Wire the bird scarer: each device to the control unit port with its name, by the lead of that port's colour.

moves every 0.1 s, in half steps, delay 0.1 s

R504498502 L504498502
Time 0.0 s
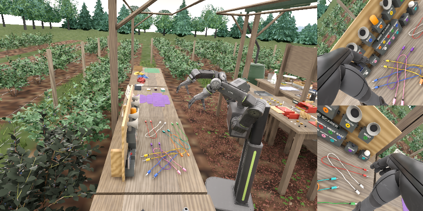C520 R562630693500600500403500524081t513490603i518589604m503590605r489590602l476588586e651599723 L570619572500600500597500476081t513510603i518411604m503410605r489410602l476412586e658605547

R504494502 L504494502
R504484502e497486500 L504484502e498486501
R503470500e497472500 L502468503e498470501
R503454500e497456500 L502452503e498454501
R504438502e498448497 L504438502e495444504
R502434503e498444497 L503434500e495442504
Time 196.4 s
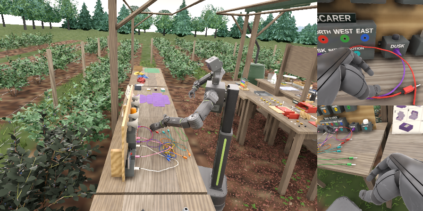C520 R608677802516566426402518494011t512522605i513556605m505537562r492533556l483533550e677600813 L499709666485575565598500522012t512478604i513444605m505463562r492466555l482468550e574652587

L496520545500498500500t500498500i500502500
L494526559t501494499i501506499l500499499
L494532565500496500500t500501501i499499501l500499500
L493536568i499499500
L495538566501496502500
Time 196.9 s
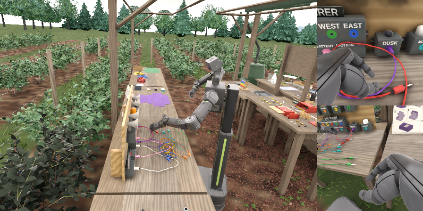C520 R608677802516566426402518494011t512522605i513556605m505537562r492533556l483533550e677600813 L498715677484575565597500524007t513474605i513447605m505463562r492466555l482467550e570661595

L495542564500496500500
L494548559500496500500
L495552554500496500500e488546557
L497550542
L499542528
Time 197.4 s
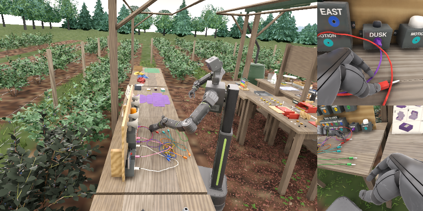C520 R608677802516566426402518494011t512522605i513556605m505537562r492533556l483533550e677600813 L496724688483575564597500526008t513475605i513446605m505463562r492466555l482467550e567671606

L501532514
L500522507
hold
hold
hold
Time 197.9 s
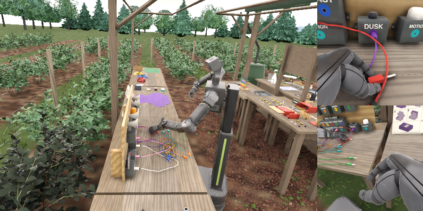C520 R608677802516566426402518494011t512522605i513556605m505537562r492533556l483533550e677600813 L496729691483575564597500526008t513475605i513446605m505463562r492466555l482467550e567674609

Lt500496499i500502500
Lt500494500i501504501
hold
Lt500495500i501505500
Lt500495498i500507498
Lt501486495i502515495m500500498r500500498l500500498
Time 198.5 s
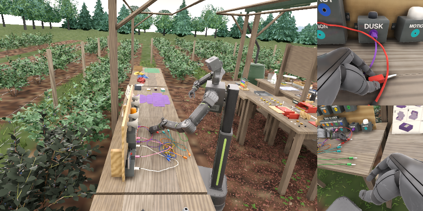C520 R608677802516566426402518494011t512522605i513556605m505537562r492533556l483533550e677600813 L496729690483575564597500526003t513471605i513449606m505463562r492466555l482467550e567674609

Lt502479492i504522491m500500497
Lt502477491i504523490r500500497
Lm500500497l501500498
Lr500500498
Lm500500497r500500498l501500498
